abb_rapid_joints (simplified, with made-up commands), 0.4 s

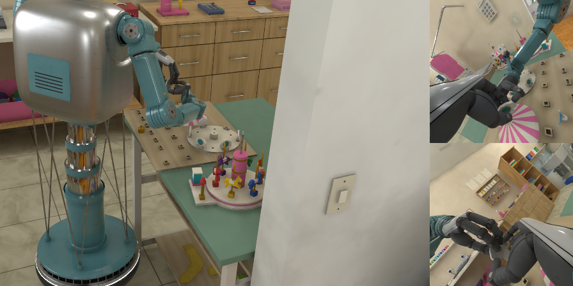R joints -18 27 6 97 130 -54 -15, 351 -216 172, 6 100 6, 100 -5 -2, 28, tips 16 18 107, 16 77 108, 6 45 63. L joints 70 -3 -87 80 82 -43 -19, 350 -213 188, -6 -19 -98, 7 98 -20, 20, tips 15 -29 125, 22 -64 126, 4 -64 125. Torso joints 393. Base. Camera -1520 -1132 1084, 82 30 -50, 38 -92 7
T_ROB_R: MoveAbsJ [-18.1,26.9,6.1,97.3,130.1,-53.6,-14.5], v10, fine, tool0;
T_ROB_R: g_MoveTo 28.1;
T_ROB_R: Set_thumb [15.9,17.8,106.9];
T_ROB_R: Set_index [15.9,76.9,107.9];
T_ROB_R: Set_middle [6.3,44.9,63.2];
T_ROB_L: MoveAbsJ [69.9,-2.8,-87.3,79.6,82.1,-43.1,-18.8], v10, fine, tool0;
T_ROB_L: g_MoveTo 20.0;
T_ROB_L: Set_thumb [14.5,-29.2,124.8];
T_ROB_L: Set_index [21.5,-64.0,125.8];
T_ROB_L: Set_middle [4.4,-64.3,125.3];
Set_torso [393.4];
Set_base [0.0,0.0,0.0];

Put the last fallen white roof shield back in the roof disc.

T_ROB_R: g_MoveTo 12.6;
T_ROB_R: Set_thumb [16.2,21.2,106.0];
T_ROB_R: Set_index [16.7,70.9,106.3];
T_ROB_R: Set_middle [6.3,44.9,63.1];
T_ROB_L: g_MoveTo 4.7;
T_ROB_L: Set_thumb [14.9,-38.3,124.9];
T_ROB_L: Set_index [21.6,-54.7,125.9];
T_ROB_L: Set_middle [4.4,-57.3,125.4];
Set_base [-0.1,-0.2,0.0];
